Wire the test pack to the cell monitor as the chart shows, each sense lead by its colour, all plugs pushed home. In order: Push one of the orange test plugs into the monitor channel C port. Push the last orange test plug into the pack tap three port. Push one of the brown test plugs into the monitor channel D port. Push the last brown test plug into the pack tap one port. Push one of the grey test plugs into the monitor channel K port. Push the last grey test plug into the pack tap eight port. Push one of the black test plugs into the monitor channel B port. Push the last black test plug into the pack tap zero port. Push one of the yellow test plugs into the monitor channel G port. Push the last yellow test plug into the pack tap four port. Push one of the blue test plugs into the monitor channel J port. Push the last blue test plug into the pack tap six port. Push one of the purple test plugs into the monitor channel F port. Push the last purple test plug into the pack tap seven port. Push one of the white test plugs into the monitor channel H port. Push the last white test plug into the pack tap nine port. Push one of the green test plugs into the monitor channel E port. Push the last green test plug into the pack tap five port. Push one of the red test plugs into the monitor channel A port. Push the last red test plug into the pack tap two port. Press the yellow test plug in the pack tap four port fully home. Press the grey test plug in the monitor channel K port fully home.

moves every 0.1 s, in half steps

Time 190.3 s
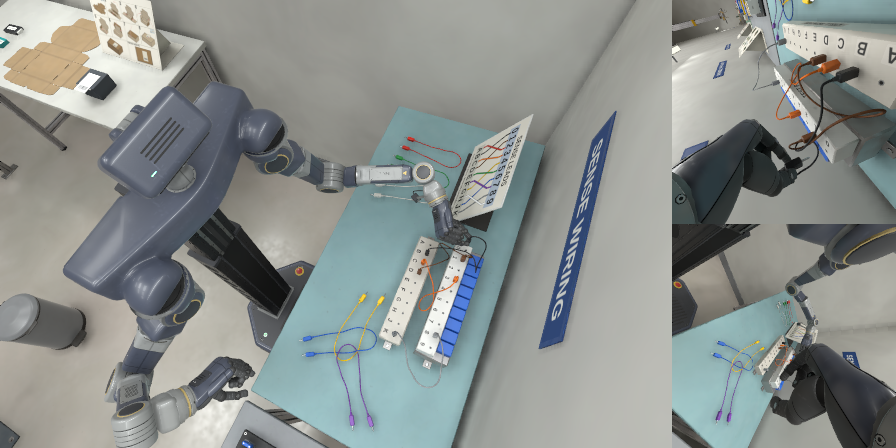C564 R426716255555582484527500596014t515526624i515568625m506543574r490540566l478539559e347728256 L569762353583540460544498590003t517468625i517445626m507455563r490457556l478458551e468750411

L503550493501500492500t502482494i503518492
L501526503t502480493i503520491
L498508504t501487496i502513495
Lt501489497i502511496
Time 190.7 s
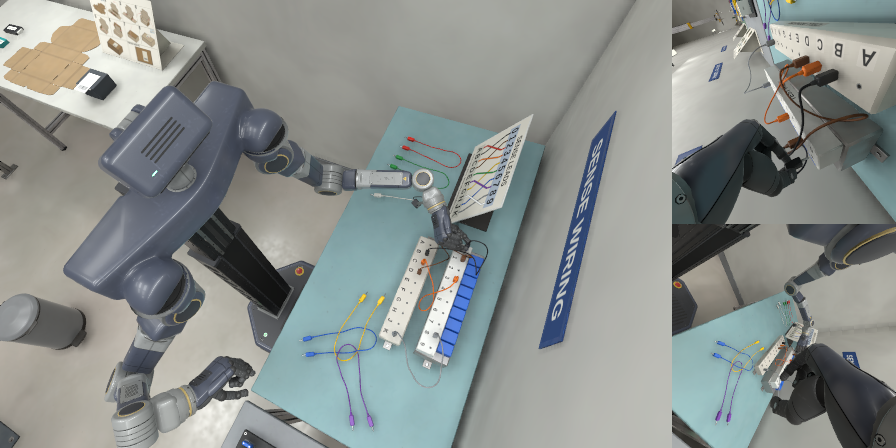C564 R426716256555582484527500596014t515526624i515568625m506543574r490540566l478539559e347728256 L570767353584538460544497590003t517468625i516446626m507455563r490457556l478458551e466751410

hold
hold
hold
L503502499499500497500
L503506497498500495500
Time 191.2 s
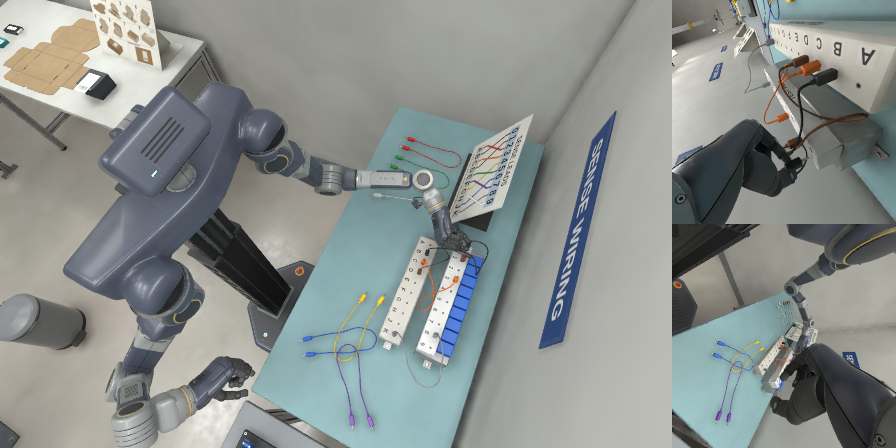C564 R426716256555582484527500596014t515526624i515568625m506543574r490540566l478539559e347728256 L571767353584537460544497590003t517469625i516446626m507455563r490457556l478458551e466751409

L501506498498500495500
L497508501
L499508502
L499508502
